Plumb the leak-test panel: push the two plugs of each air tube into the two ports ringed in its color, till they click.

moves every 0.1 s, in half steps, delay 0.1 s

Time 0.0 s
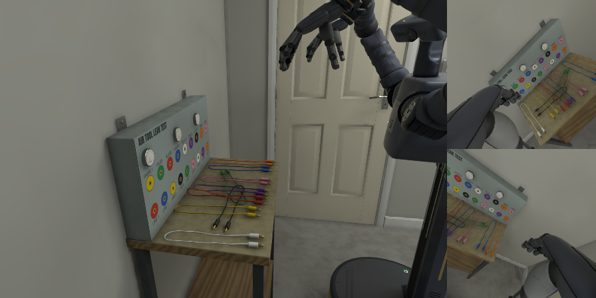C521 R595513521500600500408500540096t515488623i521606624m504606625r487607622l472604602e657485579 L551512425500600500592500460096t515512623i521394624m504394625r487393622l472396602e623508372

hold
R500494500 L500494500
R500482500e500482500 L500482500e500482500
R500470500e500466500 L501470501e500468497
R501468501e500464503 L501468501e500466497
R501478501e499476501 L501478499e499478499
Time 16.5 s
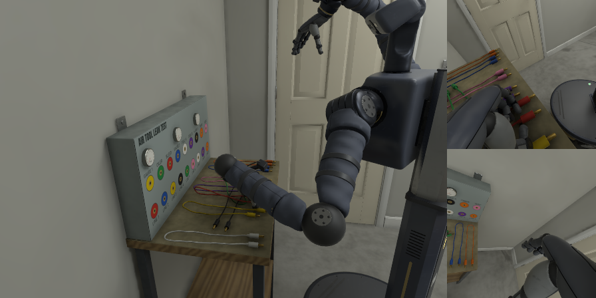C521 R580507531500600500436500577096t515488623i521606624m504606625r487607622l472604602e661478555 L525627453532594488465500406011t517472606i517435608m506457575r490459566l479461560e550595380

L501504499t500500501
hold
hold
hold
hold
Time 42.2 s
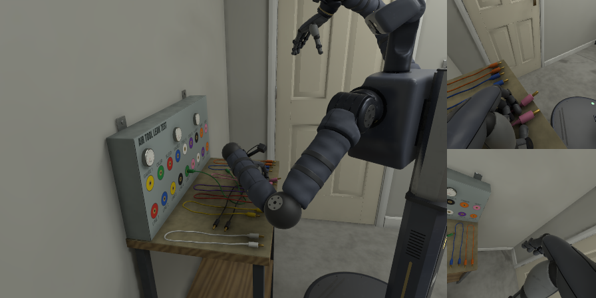C521 R579507531500600500436500577096t515488623i521606624m504606625r487607622l472604602e661478555 L536627487541590484463500407011t518472607i517435608m506456574r490460566l479461559e533599401

hold
hold
Lt500498500i501506500
Li501506500
Lt500502499i500502499
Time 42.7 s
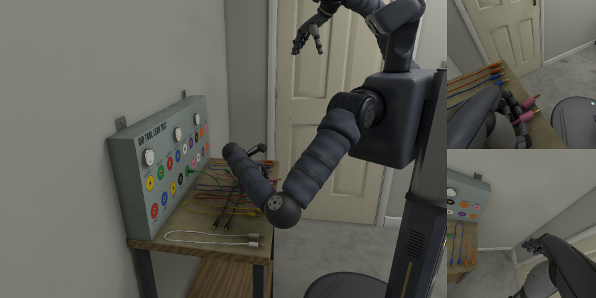C521 R579507531500600500436500577096t515488623i521606624m504606625r487607622l472604602e661478555 L536627487541590484463500407004t518467607i519442609m506456574r490460566l479461559e533599402

Lt501489494i502512493m500500498r500500498l500500499
Lt502479488i504520486m500500497r500500497l501500497
L499498499500498500500t503474484i505523482m500500497
L499482499499488501500i505523483m500500497r500500497l501499497
L494464500494476503500m500500497r500500497l501500498
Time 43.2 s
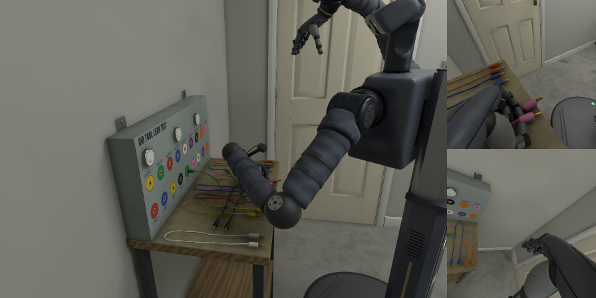C521 R579507531500600500436500577096t515488623i521606624m504606625r487607622l472604602e661478555 L535626487541590485466500406001t517465606i519443608m506456571r490460563l479461556e533599400

L487452502486460503500t503479487i504520486m500500497l500500498
L480448503482446502500t503484491i504517489m500500497r500500497l500500498e493478482
L475452506480438500500t502488493i503514492m500500497l500500498
L470462507480436497500t502485491i503516490m500500497r500499497l500499498
L468470507482436496500t502482489i504518488m500500497r500499497l500499498
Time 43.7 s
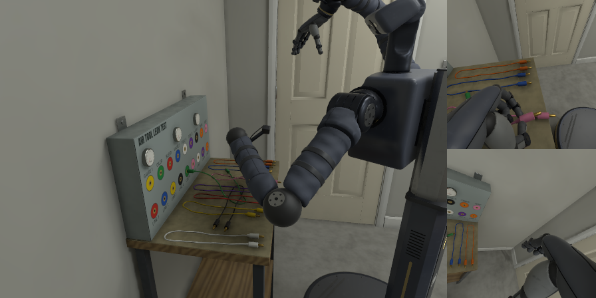C521 R579507531500600500436500577096t515488623i521606624m504606625r487607622l472604602e661478555 L530614488546588492515483403001t517465606i518443608m507456566r490460559l479460553e530593396

L466476506482436493500t503480487i505520486m500500497
L466480506481436490500t504478486i505522484m500499498r500499498l500499499
L465484508483436489500t504476483i506524481l500499499
L465486508484436487500t503479487i505520485m500499499r500499499l500499499e489498511
L465488508484436485500t502483490i504517489m500499498r499499499l500499499
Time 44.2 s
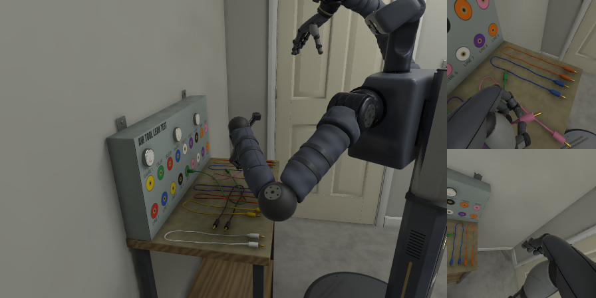C521 R579507531500600500436500577096t515488623i521606624m504606625r487607622l472604602e661479555 L520608491554584509564465432001t517465606i518443608m507455563r490458556l478458551e527589396

L465490508488436483500t502488493i503513492l500499499
L465494508490436482500t502489494i503512493m500500499r499499499
L466496506491436480500
L466496506494436480500m500500501r500499500
L466498509497436480500
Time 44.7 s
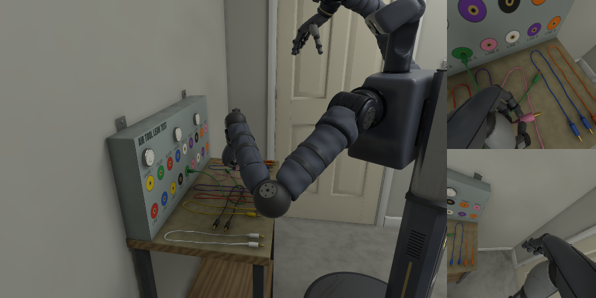C521 R579507531500600500436500577096t515488623i521606624m504606625r487607622l472604602e661479555 L511606494555575536583447482002t517466606i518443608m507455562r489457555l478457550e525590400

L466502509500434480500
L466504506503434480500
L466504506504436482500
L465506508507436482500
L465508510508436483500t502487493i503513492l501501501
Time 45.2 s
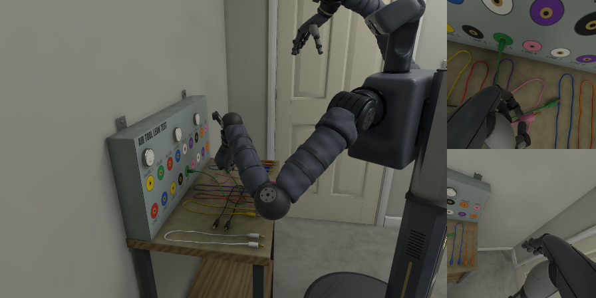C521 R579507530500600500436500577096t515488623i521606624m504606625r487607622l472604602e661479555 L500607497536565567568432529002t517466606i519443608m506455562r490457555l478457550e527595405

L465510510511436483500t501488494i502512493
L462510510513436484500t502487493i503513492
L458510509514436486500t501488494i501512493
L453508510515436487500t503487492i499513492
L446506512517438491500t503488493i500512492
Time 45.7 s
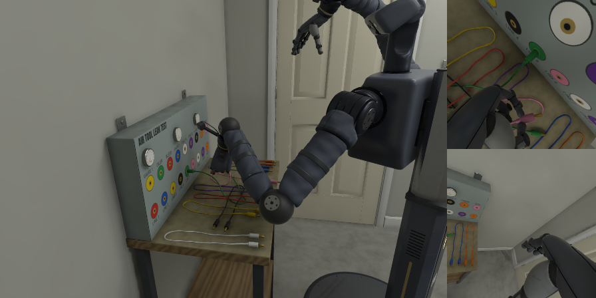C521 R579507530500600500436500577096t515488623i521606624m504606625r487607622l472604602e661479555 L488609500498552585531419550002t516466606i522444608m506455562r490457556l478458551e531604413

L445504513515444493500t503487492i499513492
L453504513513458496500t502488493i502512492
L465502510510474498500i502513492
L482500504503486500500t502487493
L494498500500496500500
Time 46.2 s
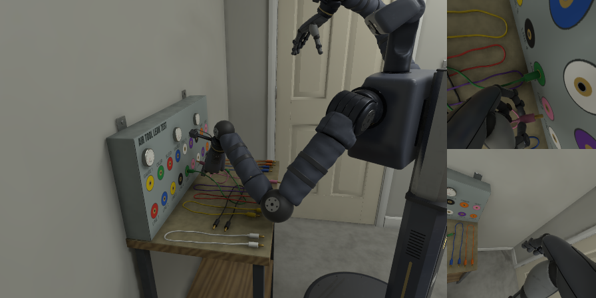C521 R579507531500600500436500577096t515488623i521606624m504606625r487607622l472604602e661479555 L476609503470544585511414549002t517466606i518443608m506455562r490457556l478458551e532608420

L501500499
hold
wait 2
L500502500500502500500
L499504499501504499500t502486493i503514492
L496502499
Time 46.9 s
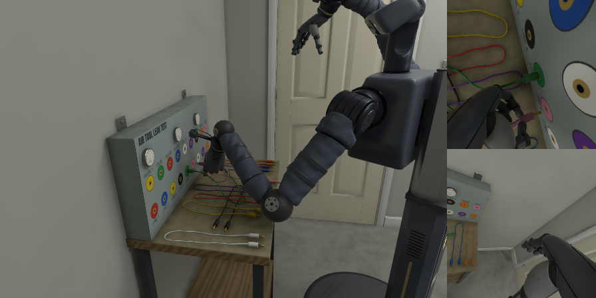C521 R579507531500600500436500577096t515488623i521606624m504606625r487607622l472604602e661479555 L476610503471544585511414549002t517466606i518444608m506455562r490457556l478458551e533608420

L493500502
L492500503
L492500503
L492500503
L492500503
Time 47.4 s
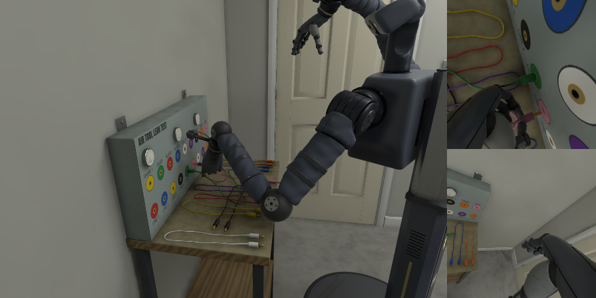C521 R579507531500600500436500577096t515488623i521606624m504606625r487607622l472604602e661479555 L474610503472544585511413548002t517466606i518444608m506455562r490457556l478458551e532607421

L490498502t503483490i504517489
L492498500t503480488i505519487
L493500502t503477486i505522484
L493500502t504475483i506524481
L492498500499498501500t504473481i506526479
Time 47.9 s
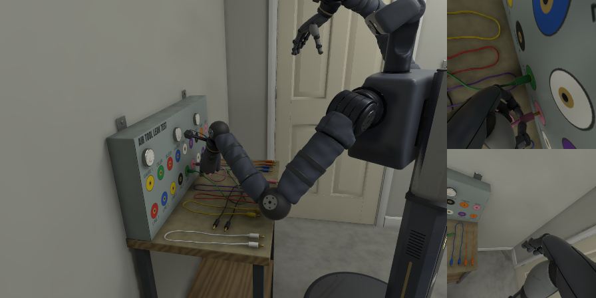C521 R580507531500600500436500577096t515488623i521606624m504606625r487607622l472604602e661479555 L472610504472544585511413548002t517465606i518444609m506455562r490457556l478458551e531607422

L490496496500494503500t505472479i507527477
L489494497501482501500
L487494502500472500500
L484492504497470500500
L480492503499474501500e499504535
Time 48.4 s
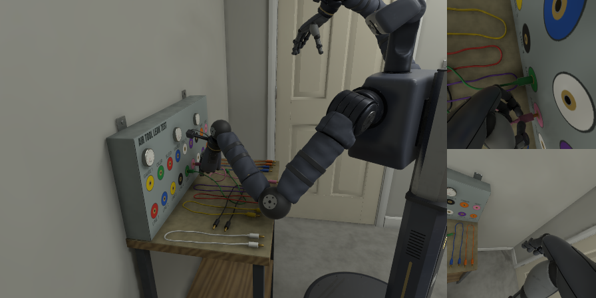C521 R580507530500600500436500577096t515488623i521606624m504606625r487607622l472604602e661479555 L470609504460545580504414550001t516464606i518442609m506455562r490457556l478458551e531608426

L479492505500484500500e502506535
L476492505500494500500e498500528
L473492505500502500500e493494518
L473494505e489492511
L473496505t507476482
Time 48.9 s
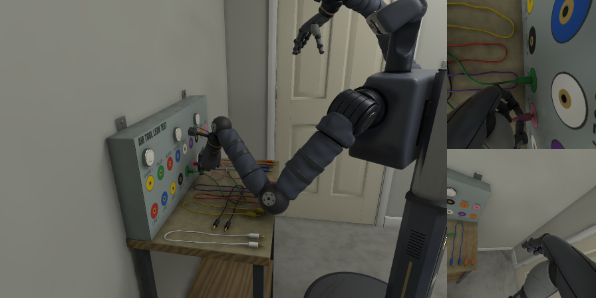C521 R580506530500600500436500577096t515488623i521606624m504606625r487607622l472604602e661479555 L468608504455546576499414552000t515461604i518439609m506455562r490457556l478458551e531608431

L475498503501500501500
hold
hold
hold
L479498502
L480500500
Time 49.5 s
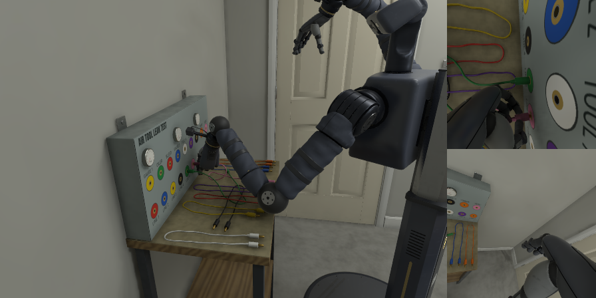C521 R580506530500600500436500577096t515488623i521606624m504606625r487607622l472604602e661479555 L468608504455546577499414551000t514461604i518439609m506455562r490457556l478458551e531608431

L477498500
L475498503
L472500503
hold
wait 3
L476500502
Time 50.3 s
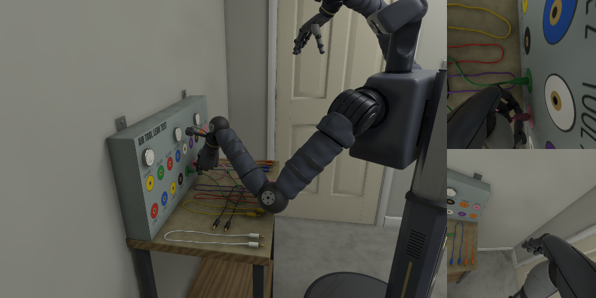C521 R581506530500600500436500577096t515488623i521606624m504606625r487607622l472604602e661479555 L467608504455546577499414551000t513461603i518439609m506455562r490457556l478458551e531608431

L475500500
L472500503
L470500502
L472502503
hold
hold
